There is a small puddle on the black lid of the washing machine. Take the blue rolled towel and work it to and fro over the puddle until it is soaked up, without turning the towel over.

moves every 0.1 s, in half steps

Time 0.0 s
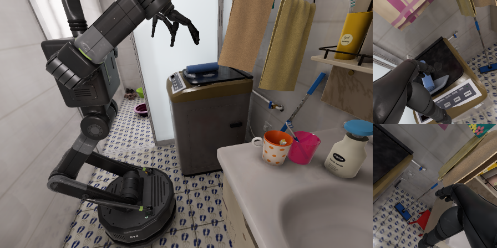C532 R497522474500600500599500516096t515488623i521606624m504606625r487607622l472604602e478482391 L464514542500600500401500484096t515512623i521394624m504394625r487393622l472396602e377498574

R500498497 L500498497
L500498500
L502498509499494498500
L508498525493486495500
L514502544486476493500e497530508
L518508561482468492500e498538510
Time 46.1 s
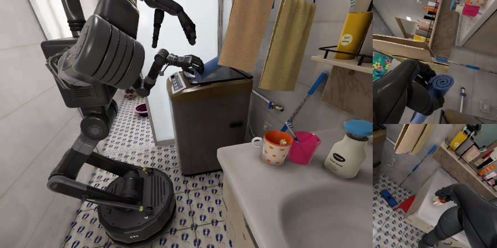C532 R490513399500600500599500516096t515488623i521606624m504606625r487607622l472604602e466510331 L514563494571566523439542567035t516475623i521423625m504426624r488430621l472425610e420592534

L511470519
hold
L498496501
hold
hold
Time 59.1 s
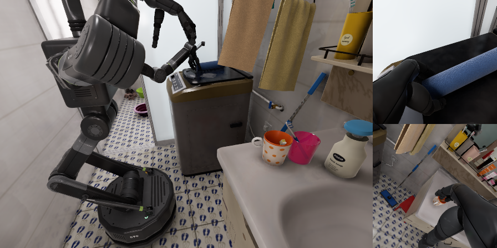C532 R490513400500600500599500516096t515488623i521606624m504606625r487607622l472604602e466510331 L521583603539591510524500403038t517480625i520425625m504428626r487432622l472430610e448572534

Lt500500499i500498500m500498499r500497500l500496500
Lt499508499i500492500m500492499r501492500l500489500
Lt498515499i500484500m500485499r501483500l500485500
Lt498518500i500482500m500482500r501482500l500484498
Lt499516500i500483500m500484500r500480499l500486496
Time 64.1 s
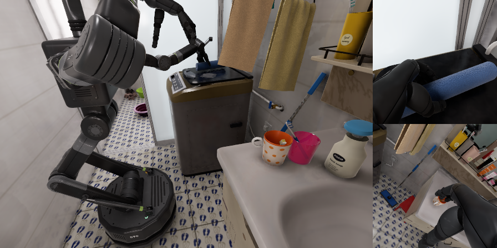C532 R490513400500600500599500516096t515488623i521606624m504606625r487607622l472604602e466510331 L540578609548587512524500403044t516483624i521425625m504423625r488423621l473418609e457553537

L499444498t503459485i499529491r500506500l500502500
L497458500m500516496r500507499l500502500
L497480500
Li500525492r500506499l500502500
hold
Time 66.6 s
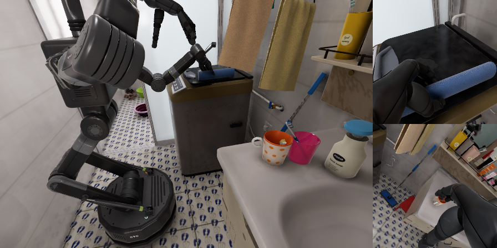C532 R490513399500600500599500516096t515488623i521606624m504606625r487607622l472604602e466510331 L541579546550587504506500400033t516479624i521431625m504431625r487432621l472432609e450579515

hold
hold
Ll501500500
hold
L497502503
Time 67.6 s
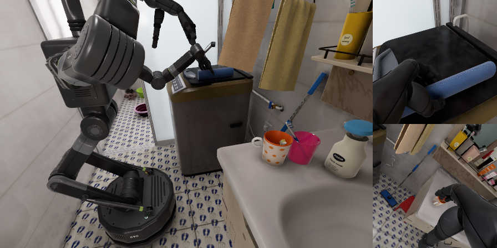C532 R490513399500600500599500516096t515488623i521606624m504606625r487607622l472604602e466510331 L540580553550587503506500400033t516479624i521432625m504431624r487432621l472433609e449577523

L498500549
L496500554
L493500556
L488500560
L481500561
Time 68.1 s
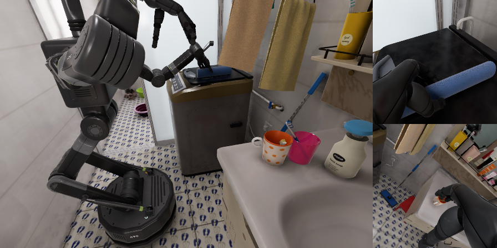C532 R490513399500600500599500516096t515488623i521606624m504606625r487607622l472604602e466510331 L540580565550587503506500400033t516479624i521432625m504431624r487432621l472433609e447575529

L471500562
L465500561t499462486r501504500
L464500560
L467500560
L471500559r500505499
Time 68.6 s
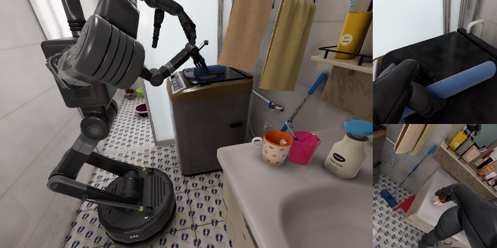C532 R490513399500600500599500516096t515488623i521606624m504606625r487607622l472604602e466510331 L533580579550587503506500400033t516479624i521432625m504431624r488432621l472433609e442576536

L477500556
L482500552e485490529
L488498550
L493498548
L498498544
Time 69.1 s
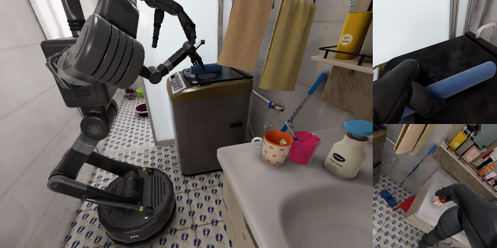C532 R490513400500600500599500516096t515488623i521606624m504606625r487607622l472604602e466510331 L529580592550587503506500400033t516479624i521432625m504431624r488432621l472433609e439573542

L500500540
L499500533
L498500501
L497500466
L501500436
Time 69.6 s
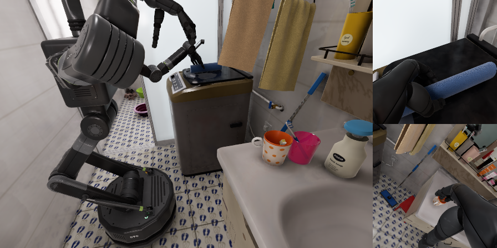C532 R490513400500600500599500516096t515488623i521606624m504606625r487607622l472604602e466510331 L529579597550587503506500400033t515479624i521432625m504431624r488432621l472433609e439572543

L507502423
L520502412
L531502407
L541502407e530502458
L547502407e535496457
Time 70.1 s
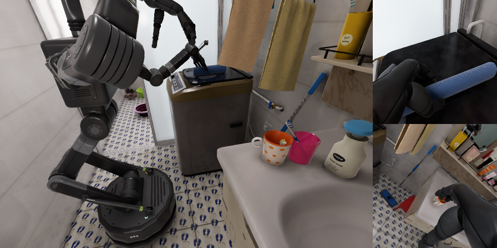C532 R490513399500600500599500516096t515488623i521606624m504606625r487607622l472604602e466510331 L534579577550587504506501400033t515479624i521432625m504431624r488432621l472433609e443576534

L540502411e530498458
L525502415
L512502424
L503502436
L498502483
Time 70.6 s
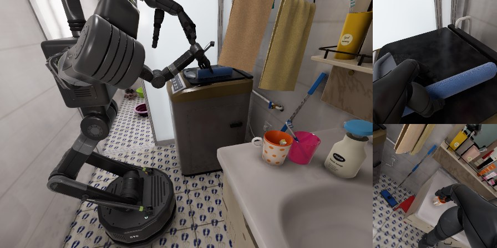C532 R490513399500600500599500516096t515488623i521606624m504606625r487607622l472604602e466510331 L540579557550587504506501400033t515479624i521432625m504431624r488432621l472433609e448577525

L496502535
L486502575
L473500594
L458500605
L446500612e459500559
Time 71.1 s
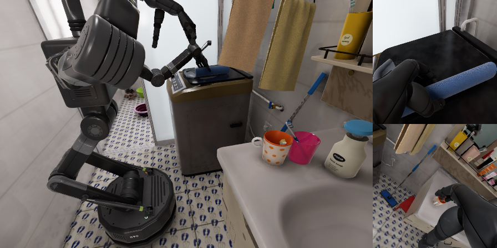C532 R490513399500600500599500516096t515488623i521606624m504606625r487607622l472604602e466510331 L536580574550587503506500400033t515479624i521432625m504431624r488432621l472433609e445576533

L450500614e461492559
L464500612e475482553
L485500608
L499498603
L508500593
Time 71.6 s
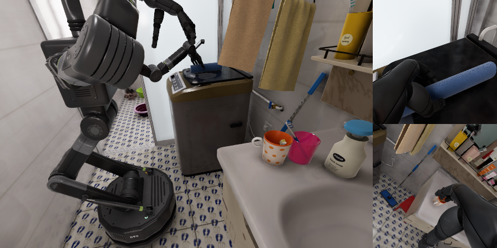C532 R490513399500600500599500516096t515488623i521606624m504606625r487607622l472604602e466510331 L529580601550587503506500400033t515479624i521432625m504431624r487432621l472433609e440570545

L508500577
L506500547
L501500520
hold
hold
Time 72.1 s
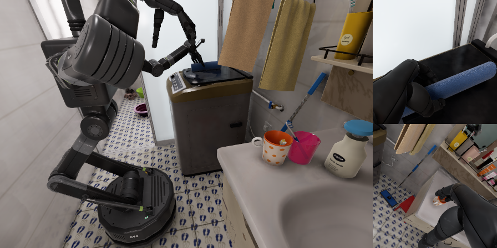C532 R490513400500600500599500516096t515488623i521606624m504606625r487607622l472604602e466510331 L530580612550587503506500400033t515479624i521432625m504431624r488432621l472433609e442564548

hold
hold
hold
L491500492t499461485m500509497r500506498l500501500
L482500482
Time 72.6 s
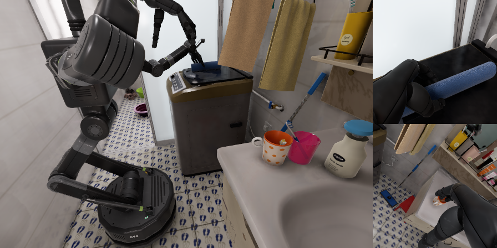C532 R490513400500600500599500516096t515488623i521606624m504606625r487607622l472604602e466510331 L530580612550587503506500400033t515479624i521432625m504431624r487432621l472433609e442564548

L469500466
L463500450
L470500431
L484500419
L500500411e495530473
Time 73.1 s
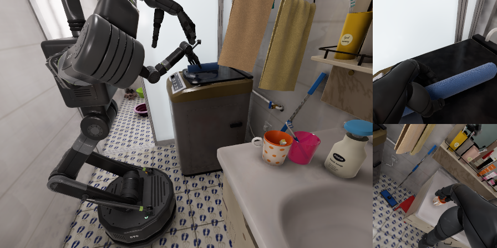C532 R490513400500600500599500516096t515488623i521606624m504606625r487607622l472604602e466510331 L523580599550587504507501400033t514479624i521432625m504431624r487432621l472433609e435575545

L510500407e504524470
L517500409
L524502411
L540502418t501462485l499502500
L555502426
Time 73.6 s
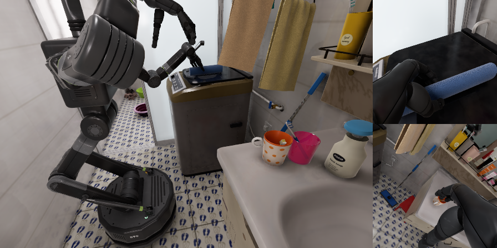C532 R490513399500600500599500516096t515488623i521606624m504606625r487607622l472604602e466510331 L528580578550587504507501400033t514479624i521432625m504431624r487432621l472432609e439579537

L562502428
L559502431
L549502431t502462486l500501500
L533502443
L508502482
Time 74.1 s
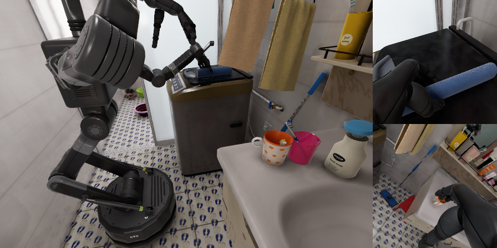C532 R490513399500600500599500516096t515488623i521606624m504606625r487607622l472604602e466510331 L541580562550587504506501400032t514479624i521432625m504431624r487432621l471432609e449575527

L485502523
L463502552e472508535
L447500567e461514544
L435500572e452518546
L435500572
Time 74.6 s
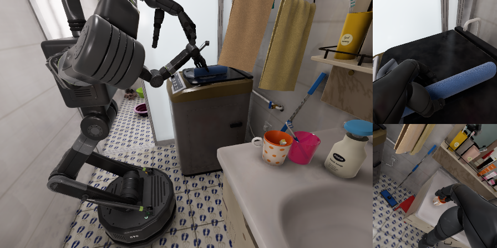C532 R490513399500600500599500516096t515488623i521606624m504606625r487607622l472604602e466510331 L532580574550587503506500400033t515479624i521432625m504431624r487432621l471433609e442578534

L446500572
L463500574500502500500
L476500570500506500500
L485498563500512500500
L489500552500522500500
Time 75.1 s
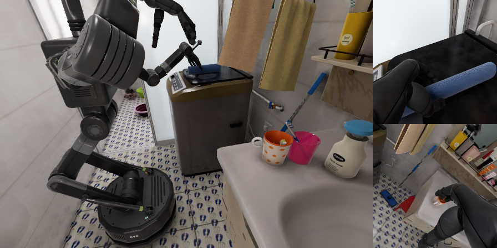C532 R490513399500600500599500516096t515488623i521606624m504606625r487607622l472604602e466510331 L524580591550587501502500400033t515479624i521432625m504431624r487432621l471433609e434578543

L491500539500530500500t500462486m501508498r501505499l501500500
L493500529500536500500
L495500522500540500500
L496500514500540500500
L497500508502540499500l500501500
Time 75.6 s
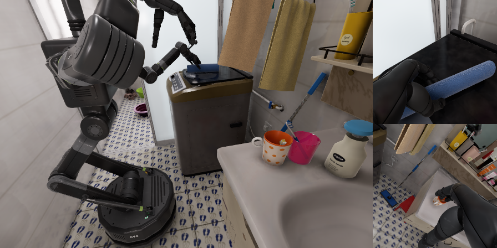C532 R490513400500600500599500516096t515488623i521606624m504606625r487607622l472604602e466510331 L522580597548587487476499403033t516479624i521432625m505431625r488432621l472433609e429575550

L499500508502538499500
L505500509502534499500
L511500516500524500500
L518500524500516500500
L523500533
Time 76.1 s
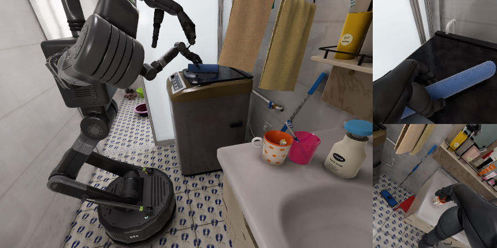C532 R490513400500600500599500516096t515488623i521606624m504606625r487607622l472604602e466510331 L524580601543587475450500413033t516479624i521432625m505431625r488432621l472433609e429570555

L527500538
L529500543500498500500
L531500545500496500500
L525500542502494499500
L519500534
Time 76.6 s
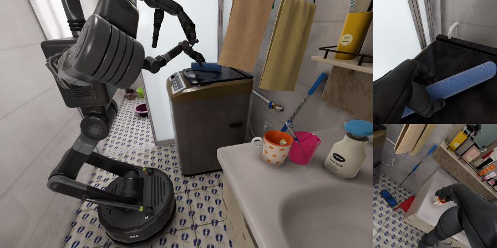C532 R490513400500600500599500516096t515488623i521606624m504606625r487607622l472604602e466510331 L531580612543587475451499413033t516479624i521432625m505431625r488432621l472433609e437559556

L510500521502496499500
hold
hold
hold
L500484500
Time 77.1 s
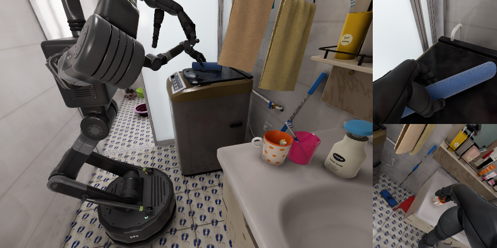C532 R490513400500600500599500516096t515488623i521606624m504606625r487607622l472604602e466510331 L532580614544587476452500412033t516479624i521432625m505431625r488432621l472433609e439555556

L499470498500498500500
L496460493502490499500
L491466484502482499500
L487476472500472500500
L482482463500468500500
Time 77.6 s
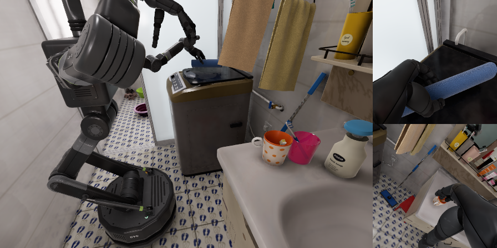C532 R490513400500600500599500516096t515488623i521606624m504606625r487607622l472604602e466510331 L531574612546587481463500407033t515479624i521432625m505431625r488432621l472433609e438558555

L479488457500466500500
L478494459500466500500e487538485
L479500460500464500500t500462486r500506498l501502500e491532484
L479504460500464500500
L480510462500466500500
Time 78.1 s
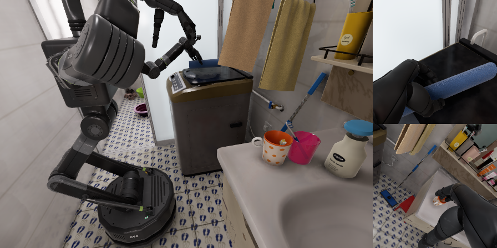C532 R490513400500600500599500516096t515488623i521606624m504606625r487607622l472604602e466510331 L526573603550587497492500400033t514479624i521432625m505431625r487432621l473433609e435568551

L482514463500466500500
L486520475500470500500
L493520482500476500500
L496518493
L497514497
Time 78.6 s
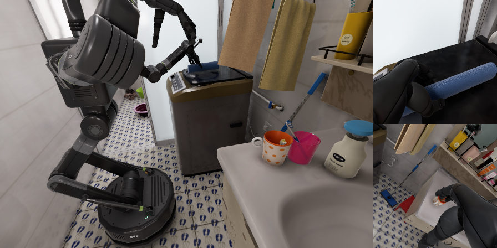C532 R490513400500600500599500516096t515488623i521606624m504606625r487607622l472604602e466510331 L524578598549587508515500401033t514479624i521432625m505431625r487432621l473433609e437573546

L497506500
L497500500
hold
hold
L499498498t500480495i500511497m500504499r500503499l500501500
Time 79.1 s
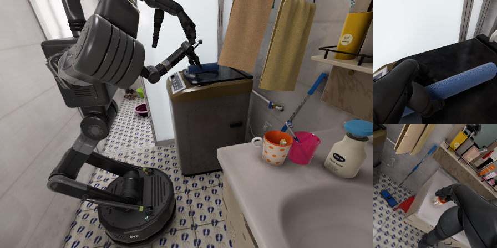C532 R490513400500600500599500516096t515488623i521606624m504606625r487607622l472604602e466510331 L524579598549587508515501401033t514479624i521432625m505431625r487432621l473433609e436574546

Lt499500500i500501500m500501500r500500501l500499500
Lt500501500i500499500m500499500r500499500
Lt500500499i500498500m500498500r500498500l500498500
Lt500499500i500498500m500498500r500498499l500498500
Lt500500499i500498500m500498500r500497500l500497500
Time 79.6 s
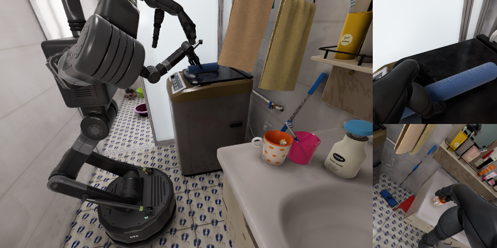C532 R490513400500600500599500516096t515488623i521606624m504606625r487607622l472604602e466510331 L524579598549587508515501401040t515484624i521429625m505428625r487429621l472430609e436574546

Lt500505500i500492500m500491500r500492500l500488500
Lt500510500i500484500m500484500r500486500l500483500
Lt500514501i500481500m500482500r500484500l500482499
Lt500514500i500483500m500484500r500483500l500485496
Lt500514500i500485500m500485500r501484500l500487495
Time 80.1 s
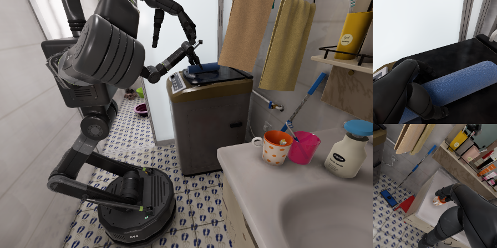C532 R490513400500600500599500516096t515488623i521606624m504606625r487607622l472604602e466510331 L524580598549587508514500401072t515497624i521410626m505410625r487412622l472410609e436574545

L497496500500498500500t500514499m500486500r501487500l500488495
Li500493499r500492500l500492496
Lr500494500
hold
hold
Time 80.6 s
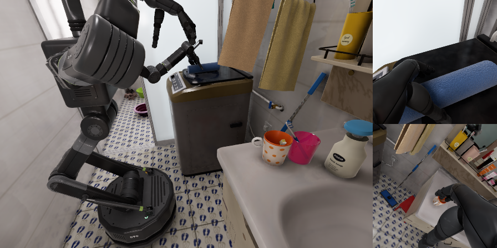C532 R490513400500600500599500516096t515488623i521606624m504606625r487607622l472604602e466510331 L523579598549587508515500401096t515512623i521396625m504394625r488394622l472396602e436573545

hold
hold
hold
hold
hold
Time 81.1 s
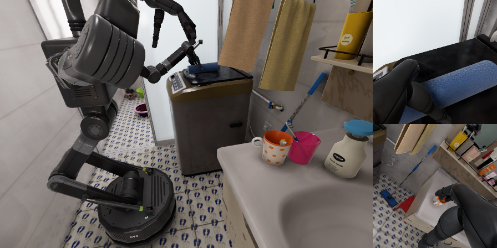C532 R490513400500600500599500516096t515488623i521606624m504606625r487607622l472604602e466510331 L524579598549587508515500401096t515513623i521396625m504393625r488393622l472395602e436573545

hold
hold
hold
hold
hold
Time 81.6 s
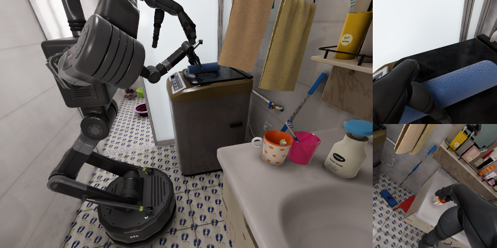C532 R490513400500600500599500516096t515488623i521606624m504606625r487607622l472604602e466510331 L524579598549587508515500401096t515513623i521396625m504393625r488393622l472395602e436573545

L497490500
L497478500
L499458498
L497438497
L492420494
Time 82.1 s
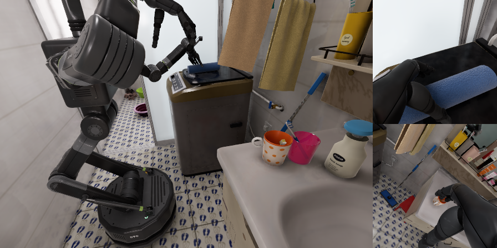C532 R490513400500600500599500516096t515488623i521606624m504606625r487607622l472604602e466510331 L524572598549587508515500401096t515513623i521396625m504393625r488393622l472395602e439571546

L488408489
L483404483
L476406478e515464514
L471420472
L468438469
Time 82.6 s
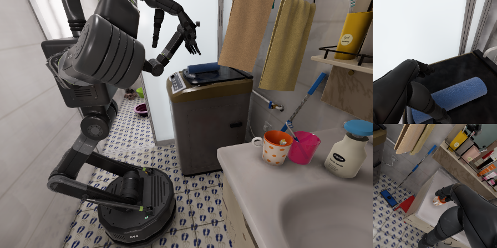C532 R490513400500600500599500516096t515488623i521606624m504606625r487607622l472604602e466510331 L519550594549587508515501401096t515513623i521396625m504393625r488393622l472395602e443562549

L475462477
L485482489
L495494497
hold
hold
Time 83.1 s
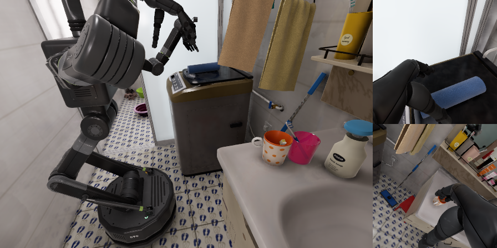C532 R490513400500600500599500516096t515488623i521606624m504606625r487607622l472604602e466510331 L516546590549587508515501401096t515513623i521396625m504393625r488393622l472395602e443562549

hold
hold
hold
hold
hold
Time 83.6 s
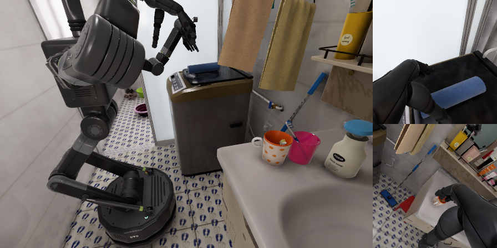C532 R490513400500600500599500516096t515488623i521606624m504606625r487607622l472604602e466510331 L516546590549587508515500401096t515513623i521396625m504393625r488393622l472395602e443562549

hold
hold
hold
hold
hold
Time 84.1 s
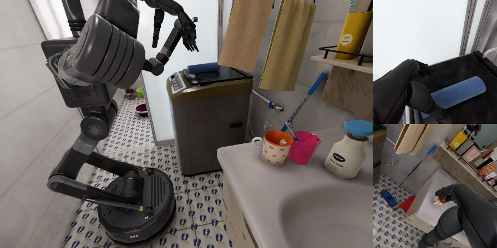C532 R490513400500600500599500516096t515488623i521606624m504606625r487607622l472604602e466510331 L516546590549587508515500401096t515513623i521396625m504393625r488393622l472395602e443562549

hold
hold
hold
hold
hold
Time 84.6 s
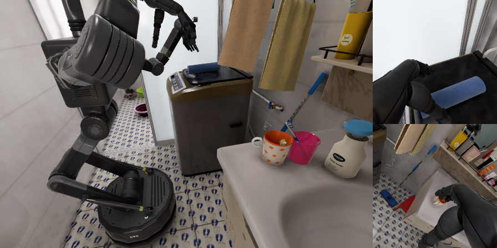C532 R490513400500600500599500516096t515488623i521606624m504606625r487607622l472604602e466510331 L516546590549587508515500401096t515513623i521396625m504393625r488393622l472395602e443562549

done
